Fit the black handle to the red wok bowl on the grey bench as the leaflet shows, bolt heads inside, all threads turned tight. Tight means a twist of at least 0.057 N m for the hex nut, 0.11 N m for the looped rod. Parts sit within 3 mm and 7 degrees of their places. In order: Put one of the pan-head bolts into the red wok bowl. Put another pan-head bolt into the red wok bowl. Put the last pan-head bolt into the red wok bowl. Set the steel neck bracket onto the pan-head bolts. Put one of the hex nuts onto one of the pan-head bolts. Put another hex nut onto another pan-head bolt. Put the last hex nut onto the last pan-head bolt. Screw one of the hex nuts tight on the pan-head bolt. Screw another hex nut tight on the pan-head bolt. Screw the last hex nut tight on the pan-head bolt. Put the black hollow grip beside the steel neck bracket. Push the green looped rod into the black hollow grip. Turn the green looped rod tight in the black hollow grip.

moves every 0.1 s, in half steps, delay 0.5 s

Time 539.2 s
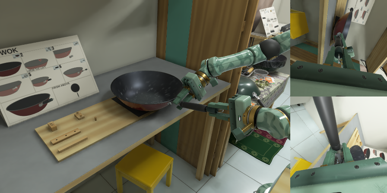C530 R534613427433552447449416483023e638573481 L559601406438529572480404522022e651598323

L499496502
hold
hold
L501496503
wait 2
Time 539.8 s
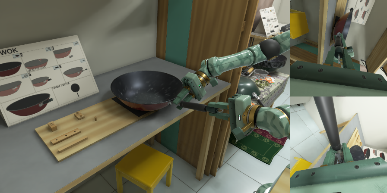C530 R534613427433552447449416483023e638573481 L559601406438529572480404522022e650598323

hold
hold
L499498502
hold
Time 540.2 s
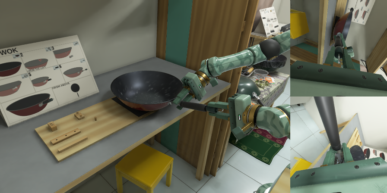C530 R534613427433552447449416483023e638573481 L559601406438530572480405522022e650598323

L499500502
hold
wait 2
L501500503
L501502503
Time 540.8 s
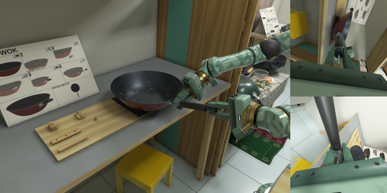C530 R534613427433552447449416483023e638573481 L559601406438530573480404522022e650598323

L499502502502500501500
L499502502502502501500
L499502502
L501504503501500503500
hold
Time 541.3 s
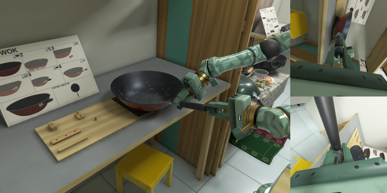C530 R534613427433552447449416483023e638573481 L559601406438529573480404522022e650598323

L501502503502500501500
L499502502
L499502502502500501500
L499502502
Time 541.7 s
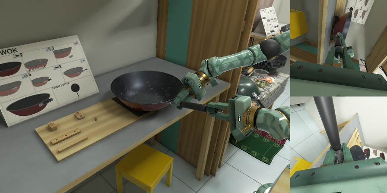C530 R534613427433552447449416483023e638573481 L559601405438528573481404521022e650598323

L499502502502500501500
hold
hold
hold
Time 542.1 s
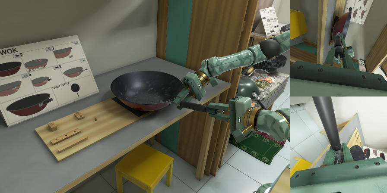C530 R534613427433552447449416483023e638573481 L559602405437526573482404520022e651598323

L499500502
L502500501
L503502499502500501500
R501498498500500500512
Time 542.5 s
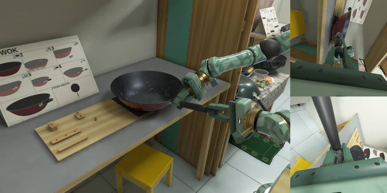C530 R534613427433552447449416483023e638573481 L560602405437525573483403518022e652598322

L503500499501502503500
L502500496501500503500
R505498498 L501500498502500501500
R508496493 L502498501
R513496489
R514494487
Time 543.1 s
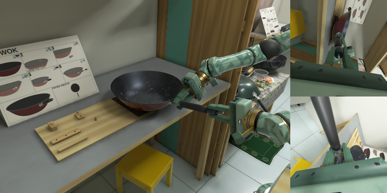C530 R534613427433552447449416483035e638573481 L560603405437524574483403518022e652598322

R510496489
R506498492
R505498496
hold
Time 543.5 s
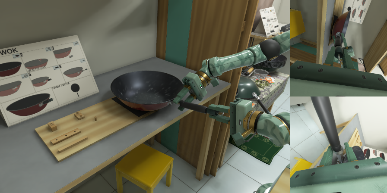C530 R535613426433552447449416483035e639574482 L560603405437523574484403517022e652598321

hold
R500498500500500500484
hold
hold
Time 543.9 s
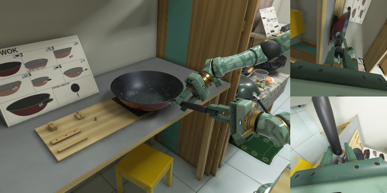C530 R537612424433552447449416483035e640575482 L560603405437523574484403517022e652598321

hold
R502498501500500500494
hold
hold
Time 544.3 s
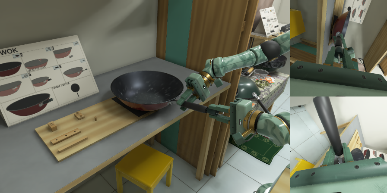C530 R537612423433552447449416483024e640575482 L560603405437523574484403517022e652598321

hold
R502498496
R505498494
R506498492
R505498496
R504498497
R503498499500500500512
hold
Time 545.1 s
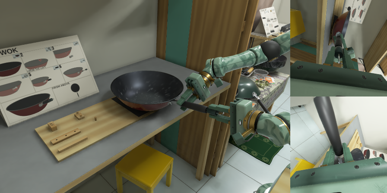C530 R538612423433552447449416483023e640575482 L560603405437523574484403517022e652598321

hold
hold
hold
R495500504
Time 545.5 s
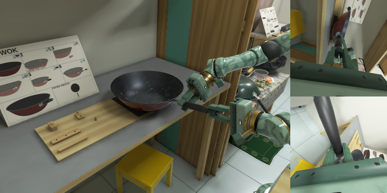C530 R538611422433552447449416483023e640575482 L560603405437523574484403517022e652598321

R490502511
R487504516
R485504519
R487504516
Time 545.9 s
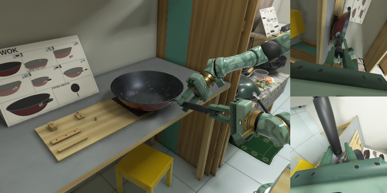C530 R538611422433552447449416483035e640575482 L560603405437523574484403517022e652598321

R493502510
hold
R499498502
R500500500500500500474
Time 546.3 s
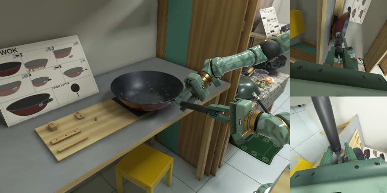C530 R536612425433552447449416483035e639574482 L560603405437523574484403517022e652598321

hold
hold
R502498501
hold
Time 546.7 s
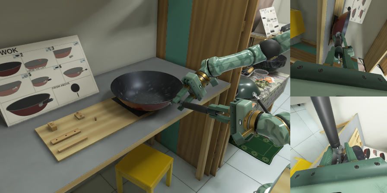C530 R535613427433552447449416483035e638573481 L560603405437523574484403517022e652598321

hold
L501498498
hold
L500496500
L500496500
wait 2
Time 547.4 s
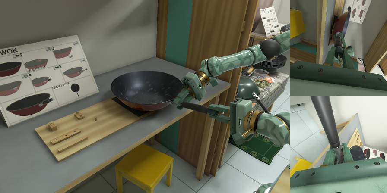C530 R535613427433552447449416483023e638573481 L560603405437523574484403517022e652598321

L500498500
hold
L500500500
hold
hold
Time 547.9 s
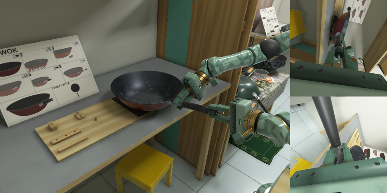C530 R535613427433552447449416483023e638573481 L560602405437523574484403517022e652598321

hold
L502498501
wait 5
L502500501
hold
hold
hold
hold
L499498502
hold
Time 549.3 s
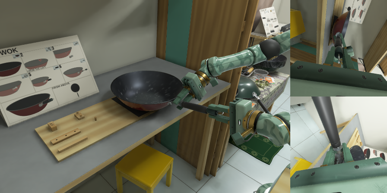C530 R535613427433552447449416483023e638573481 L560603405437523574484403517022e652598321

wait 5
L500496500
hold
hold
hold
L501498503
hold
hold
hold
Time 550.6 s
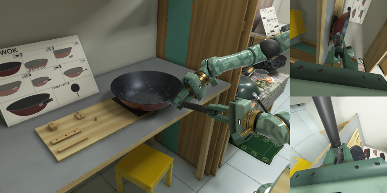C530 R534613427433552447449416483023e638573481 L559603405437523574484403517022e651598321

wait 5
L501500503
hold
hold
hold
L502500501
hold
hold
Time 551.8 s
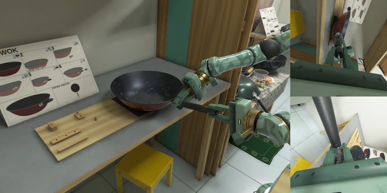C530 R535613427433552447449416483023e638573481 L559603405437523574484403517022e652598321

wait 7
L499500502
hold
hold
hold
hold
hold
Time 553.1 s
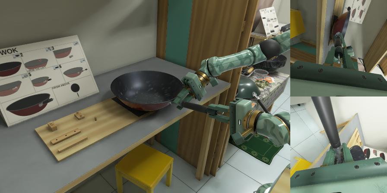C530 R535613427433552447449416483023e638573481 L560603405437523574484403517022e652598321

L500500500
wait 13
L498498499
hold
hold
hold
hold
hold
hold
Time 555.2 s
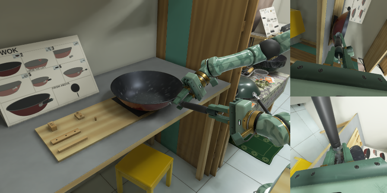C530 R534613427433552447449416483023e638573481 L559603405437523574484403517022e651598321

hold
hold
hold
hold
L500500500
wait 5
L500498500
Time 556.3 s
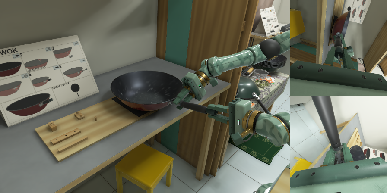C530 R534613427433552447449416483023e638573481 L559603405437523574484403517022e651597321

hold
L499498502
L499500502
hold
R500498500500500500500 L500498500500500500500
hold
L502500501
hold
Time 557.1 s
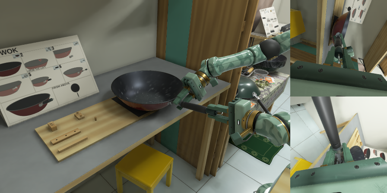C530 R534613427433552447449416483023e638573481 L559603405437523574484403517022e651597321

hold
hold
hold
L499500502496502507500
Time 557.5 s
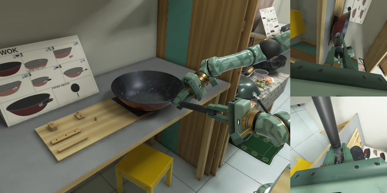C530 R534613427433552447448416483023e638573481 L559603405437524574484403517022e651597321

L499500502470510536500
L499500502442520567500
L499500502430526581500
L500500500427526583500
L500500500427526583500
L500500500427526583500
